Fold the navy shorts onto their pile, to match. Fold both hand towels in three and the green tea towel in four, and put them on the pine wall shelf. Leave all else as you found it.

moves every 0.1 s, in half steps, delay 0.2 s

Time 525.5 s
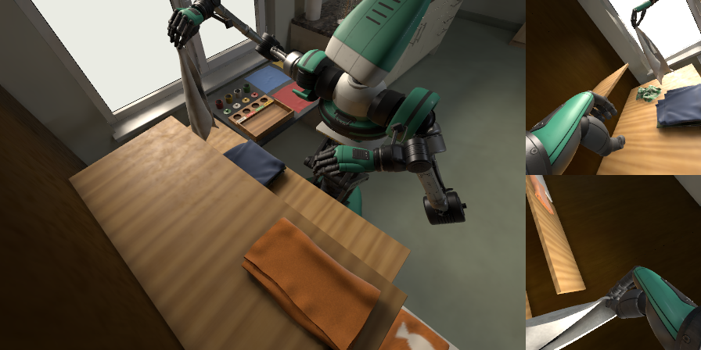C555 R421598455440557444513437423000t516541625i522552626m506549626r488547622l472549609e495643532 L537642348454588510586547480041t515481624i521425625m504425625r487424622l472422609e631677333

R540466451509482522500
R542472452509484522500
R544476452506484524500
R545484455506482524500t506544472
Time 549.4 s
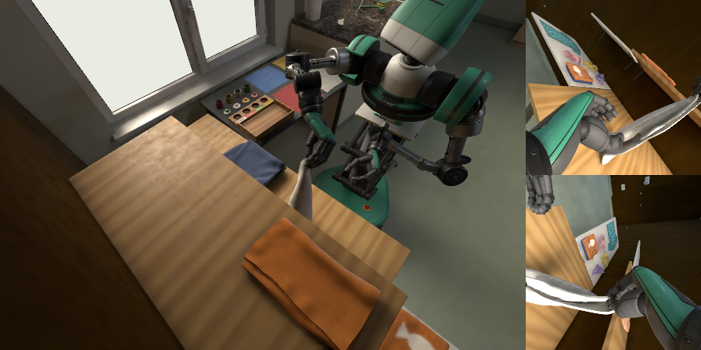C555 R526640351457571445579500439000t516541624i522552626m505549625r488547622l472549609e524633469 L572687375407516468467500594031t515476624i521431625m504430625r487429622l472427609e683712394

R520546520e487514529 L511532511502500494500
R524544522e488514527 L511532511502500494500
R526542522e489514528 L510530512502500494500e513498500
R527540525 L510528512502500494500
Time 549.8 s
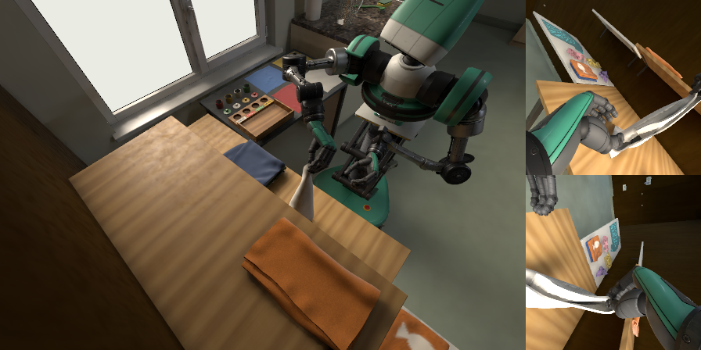C555 R529648354456571444579500439000t516541624i522552626m505549625r488547622l472549609e522637474 L574694377407519468467500594031t515476624i521431625m504430625r487429622l472427609e686712396

R527532525 L511524511502500494500
R529528526 L512524513502500494500
R529524526 L512520513
R530522528 L510518512
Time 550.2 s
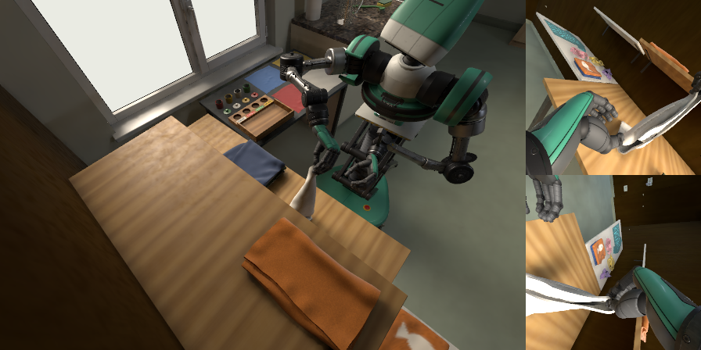C555 R534656359457571444579500439000t516541624i522552626m505549625r488547622l472549609e520639480 L576700379408524468467499594031t515476624i521431625m504430625r487429622l472427609e689711396

R531522531 L508518514
R536518535 L508518514
R536516535 L510516514
R535510532 L508514514
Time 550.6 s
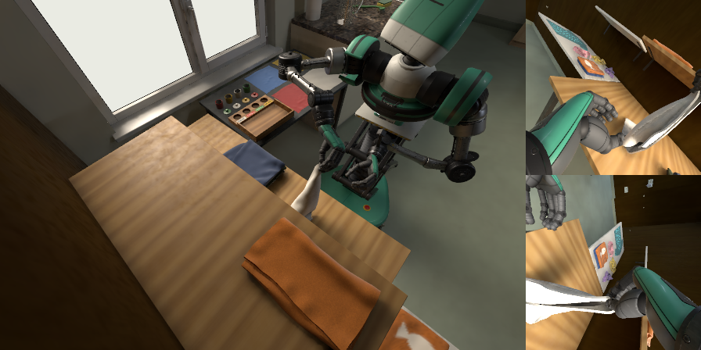C555 R541661364457571444579500439000t516541624i522552626m505549625r488547622l472549609e518641485 L578703382408524468467500594031t515476624i521431625m504430625r487429622l472427609e691711398

R532508529e498496516 L506510513
R523504524e499492515 L503506510
R517502517 L504504506
hold
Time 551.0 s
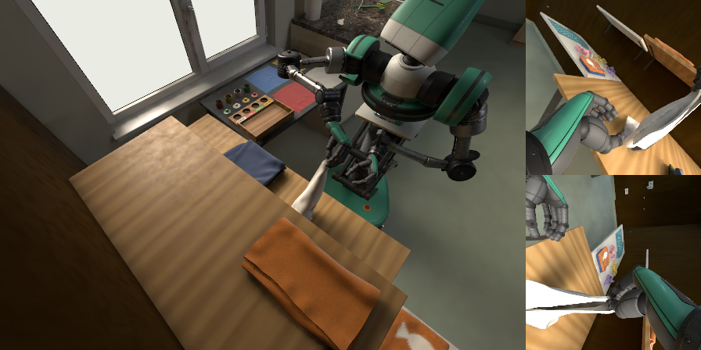C555 R547663371457571444579500439000t516541624i522552626m505549625r488547622l472549609e518640489 L579706384408524468467500594031t515476624i521431625m504430625r487429622l472427609e693711399

R503500503
hold
hold
hold
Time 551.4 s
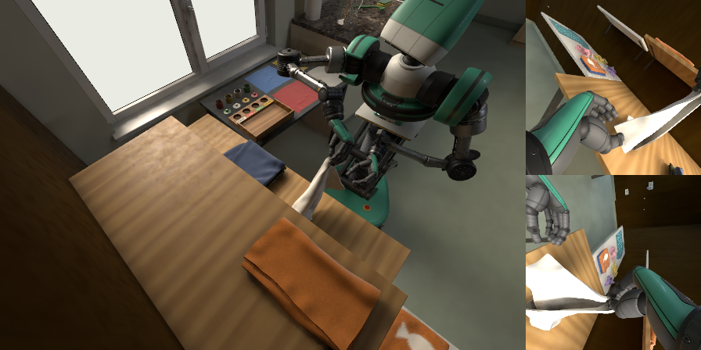C555 R549663372457571444579500439000t516541624i522552626m505549625r488547622l472549609e518640489 L580707385408524468467499594031t515476624i521431625m504430625r487429622l472427609e693711399

hold
hold
hold
hold
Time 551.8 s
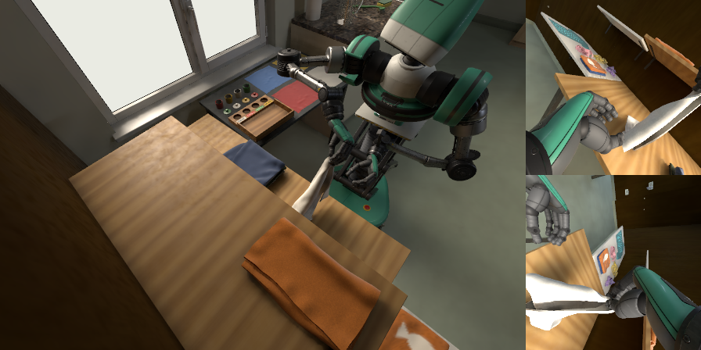C555 R549663372457571444579500439000t516541624i522552626m505549625r488547622l472549609e518640489 L580707385408524468467499594031t515476624i521431625m504430625r487429622l472427609e693711399

hold
hold
hold
hold
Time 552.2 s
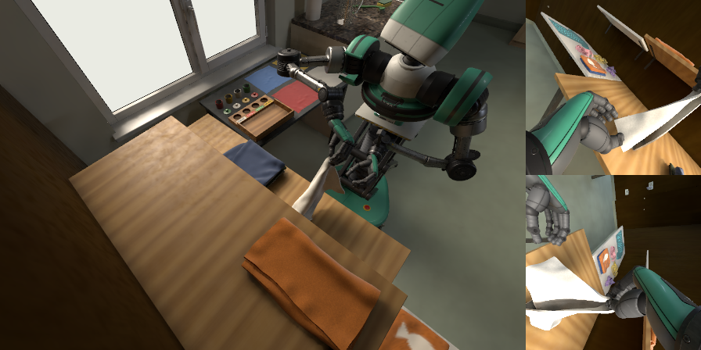C555 R549663372457571444579500439000t516541624i522552626m505549625r488547622l472549609e518640489 L580707385408524468467499594031t515476624i521431625m504430625r487429622l472427609e693711399

hold
hold
hold
hold
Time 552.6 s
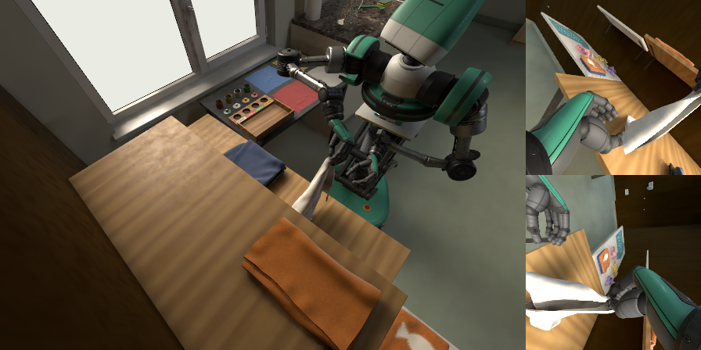C555 R549663372457571444579500439000t516541624i522552626m505549625r488547622l472549609e518640489 L580707385408524468467499594031t515476624i521431625m504430625r487429622l472427609e693711399

hold
hold
hold
hold
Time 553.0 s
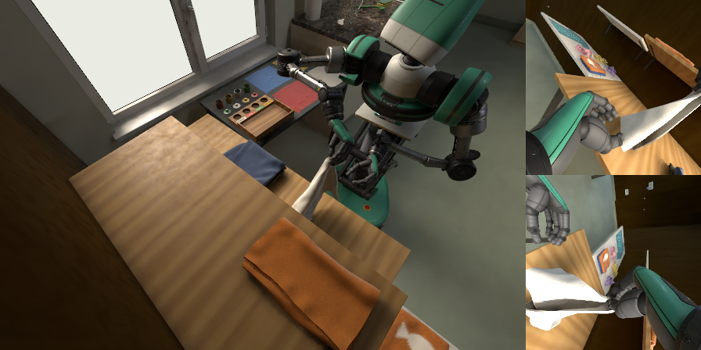C555 R549663372457571444579500439000t516541624i522552626m505549625r488547622l472549609e518640489 L580707385408524468467499594031t515476624i521431625m504430625r487429622l472427609e693711399

hold
hold
hold
hold
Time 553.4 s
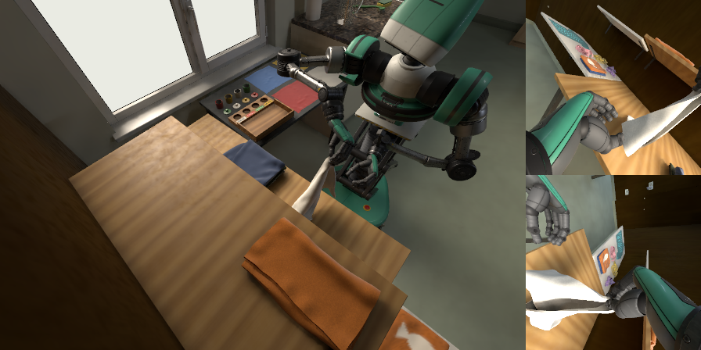C555 R549663372457571444579500439000t516541624i522552626m505549625r488547622l472549609e518640489 L580707385408524468467499594031t515476624i521431625m504430625r487429622l472427609e693711399

hold
hold
hold
hold
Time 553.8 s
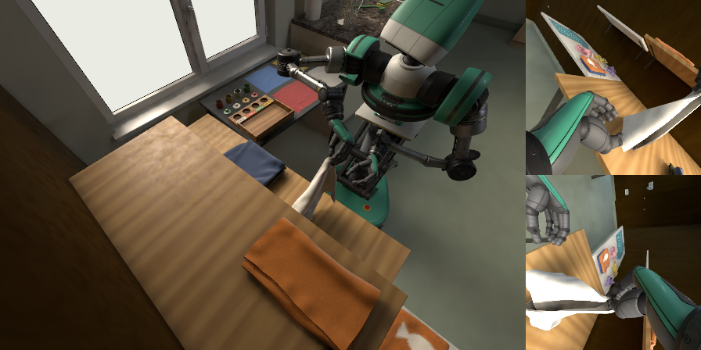C555 R549663372457571444579500439000t516541624i522552626m505549625r488547622l472549609e518640489 L580707385408524468467499594031t515476624i521431625m504430625r487429622l472427609e693711399

hold
hold
hold
hold
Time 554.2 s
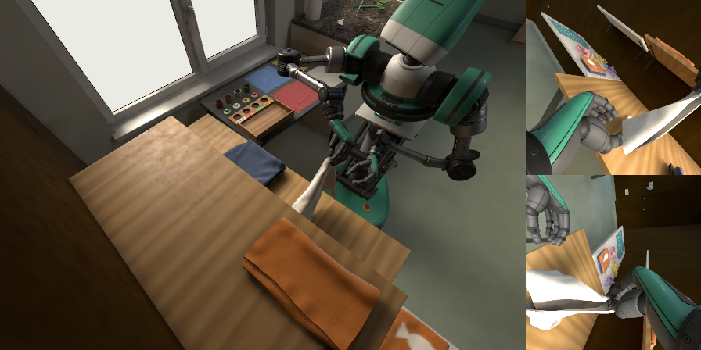C555 R549663372457571444579500439000t516541624i522552626m505549625r488547622l472549609e518640489 L580707385408524468467499594031t515476624i521431625m504430625r487429622l472427609e693711399

hold
hold
hold
hold
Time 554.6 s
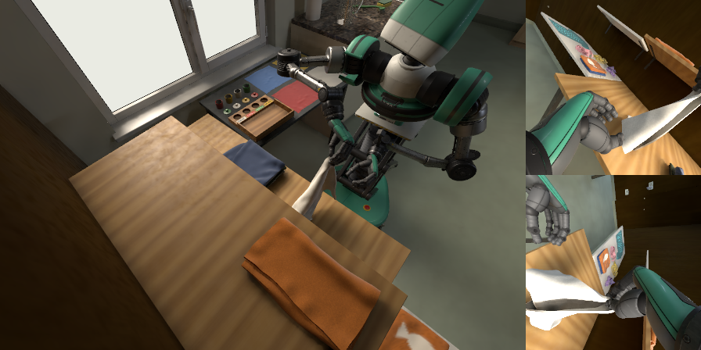C555 R549663372457571444579500439000t516541624i522552626m505549625r488547622l472549609e518640489 L580707385408524468467499594031t515476624i521431625m504430625r487429622l472427609e693711399

hold
hold
hold
hold
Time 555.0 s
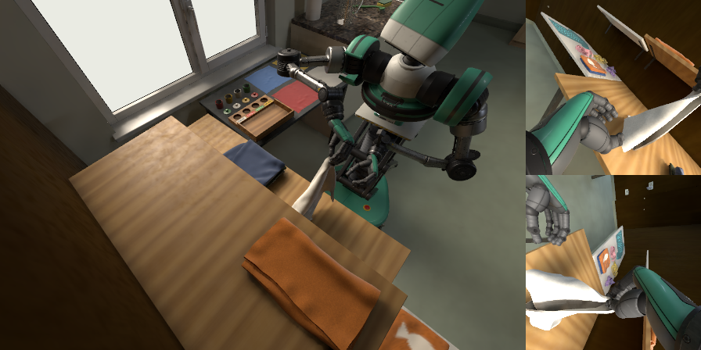C555 R549663372457571444579500439000t516541624i522552626m505549625r488547622l472549609e518640489 L580707385408524468467499594031t515476624i521431625m504430625r487429622l472427609e693711399

hold
hold
hold
hold
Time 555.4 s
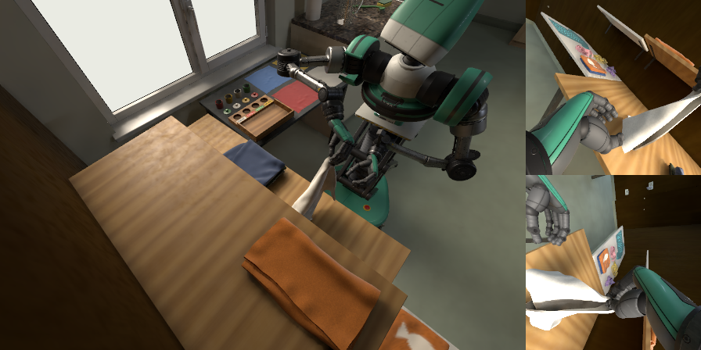C555 R549663372457571444579500439000t516541624i522552626m505549625r488547622l472549609e518640489 L580707385408524468467499594031t515476624i521431625m504430625r487429622l472427609e693711399

hold
hold
hold
hold
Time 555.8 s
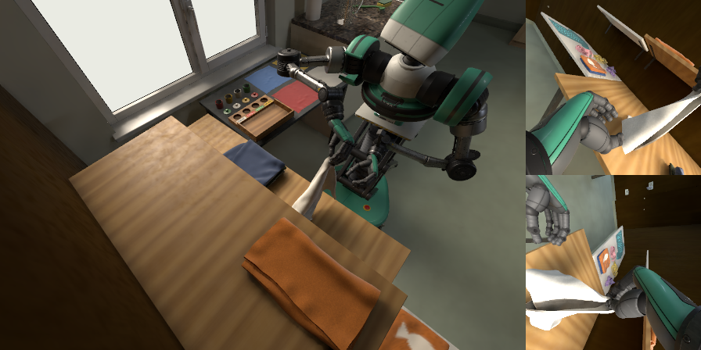C555 R549663372457571444579500439000t516541624i522552626m505549625r488547622l472549609e518640489 L580707385408524468467499594031t515476624i521431625m504430625r487429622l472427609e693711399

hold
hold
hold
hold
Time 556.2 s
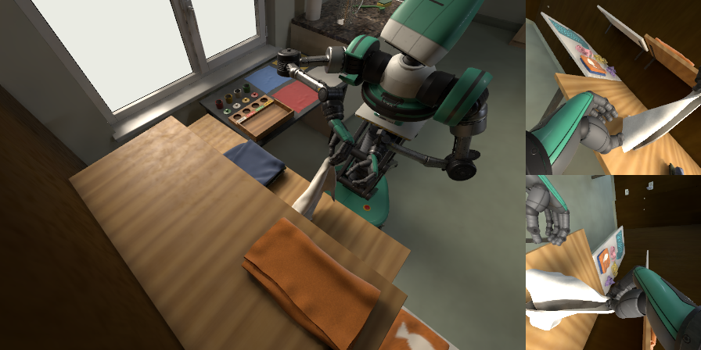C555 R549663372457571444579500439000t516541624i522552626m505549625r488547622l472549609e518640489 L580707385408524468467499594031t515476624i521431625m504430625r487429622l472427609e693711399

Li500499500m500501500
L502500494500504500500t500498500i500501500r500502500l500502500
L505498487500510500500t500492498i500503499m500502499
L512498474500518500500t500498500i500500501m500501500e538464455
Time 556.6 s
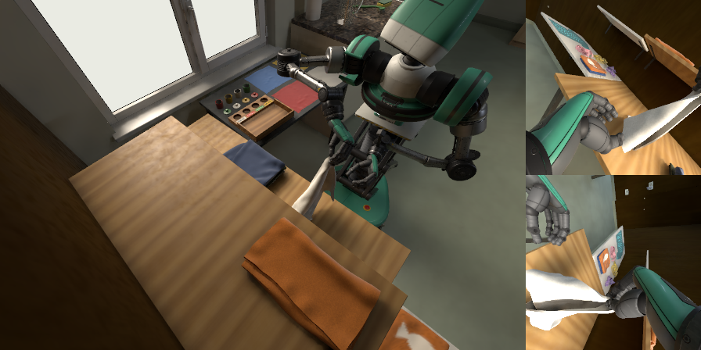C555 R549663372457571444579500439000t516541624i522552626m505549625r488547622l472549609e518640489 L580707385408524469467499595031t515476624i521430625m504431625r487429622l472427609e694711399

L515498465500522500500t500494499i500502500m500502499e550450440
L517498459498528499500t500503501i500500501m500500501
L517498455498532499500
R500500500500502500500 L515498454499534497500m500499500e562416444
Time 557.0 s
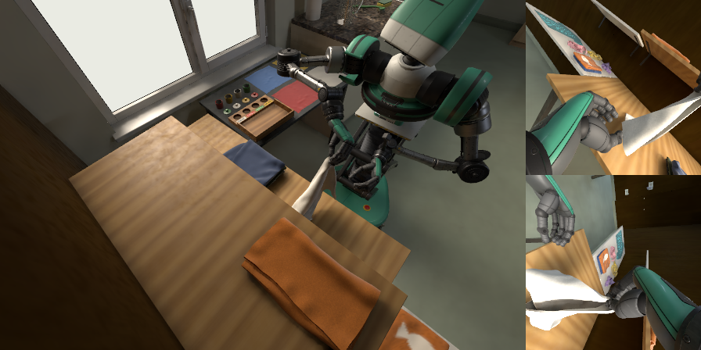C555 R549663372457571444579500439000t516541624i522552626m505549625r488547622l472549609e518640489 L582707380405524480480499598024t515471624i521432625m504432625r487431621l472429609e703702388

L514498456501534498500e554420458
L508498460500534500500e545430470
L506500462500534500500e534440477
L498498465498534499500e523452483
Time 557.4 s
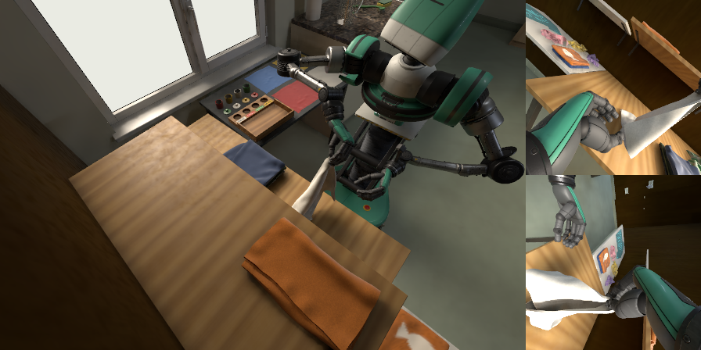C555 R549664372456571445579500438000t516541624i522552626m505549625r488547622l472549609e518640489 L584707371403525506507500600027t515474624i521432626m504432625r487431621l472429609e714686379

L495498468499534497500e513466488
L489498472499534497500e504480491
L486500475498534499500e494492487
L480498473497534501500e484494481
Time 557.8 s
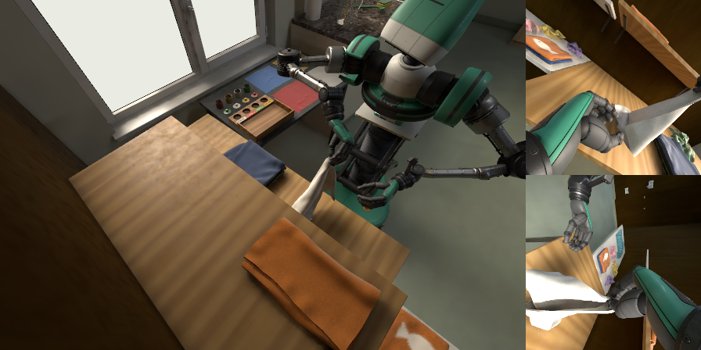C555 R549663372456571445579500438000t516541624i522552626m505549625r488547622l472549609e518640489 L584706366407526527528500596027t515474624i521432626m504432625r487431621l472429609e717679376

L478500473498534499500e476492474
L474496473498534499500
L473498475498534499500
L474498473498534499500
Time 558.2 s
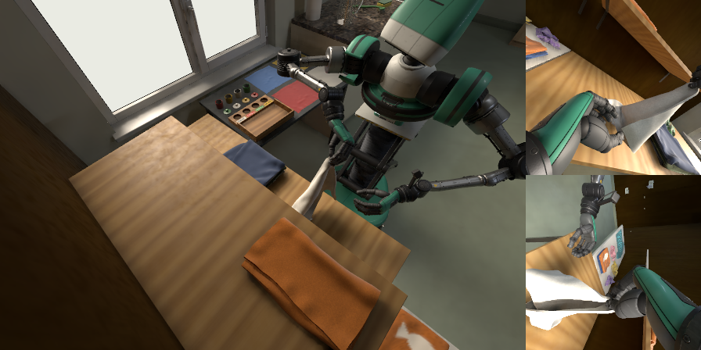C555 R549663372456571445579500438000t516541624i522552626m505549625r488547622l472549609e518640489 L580707361416527548550501587027t515474624i521432626m504432625r487431621l472429609e712677371

L474500473498532499500e450480458
L473498475496532499500
L473498475496534500500
L476500478496534499500
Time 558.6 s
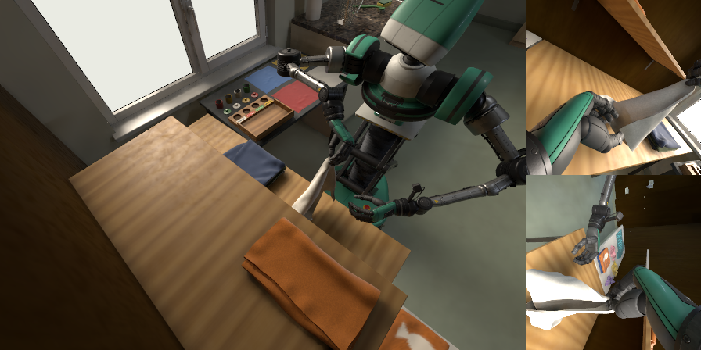C555 R549664372456571445579500438000t516541624i522552626m505549625r488547622l472549609e518640489 L575707357430527566569502573027t515474624i521432626m504432625r487431621l472429609e702674363

L477502481498534499500e434500475
L478500485496532499500e436494478
L478498492498530499500
L471500502498524499500
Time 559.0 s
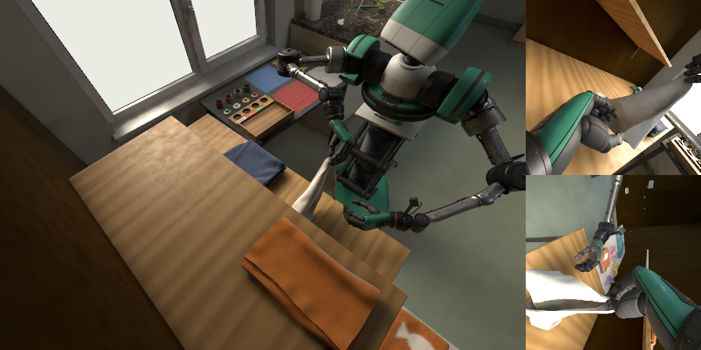C555 R549664372456571445579500438000t516541624i522552626m505549625r488547622l472549609e518640489 L570707352450528582586503552027t515474624i521432626m504432625r487431621l472429609e689674358

L461502513498520499500
L454504521498520499500
L454504526498520499500
L462506528498514499500
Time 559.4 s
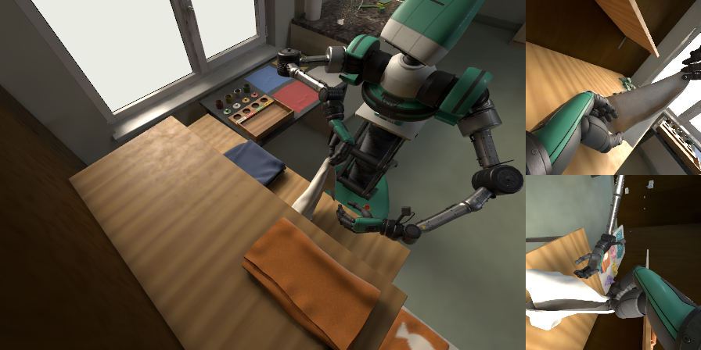C555 R549664372456571445579500438000t516541624i522552626m505549625r488547622l472549609e518640489 L564707354464529589593503537027t515474624i521432626m504432625r487431621l472429609e676675356

L472506530498508499500
L486508533
L495510537499502502500
L503514537
